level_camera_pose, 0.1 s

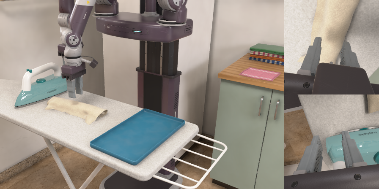R -318 427 1314, 0 100 -1, -59 -1 -81, 36. L -265 467 1136, 0 100 -1, 44 1 90, 36. Base. Camera 1425, 0 38 92, 100 -1 0
R421607578500600499441499419036 L434617534500600499544501590036 B500500500

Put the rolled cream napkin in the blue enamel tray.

R422607582500600500440500420036 L432617536500600499544501590036
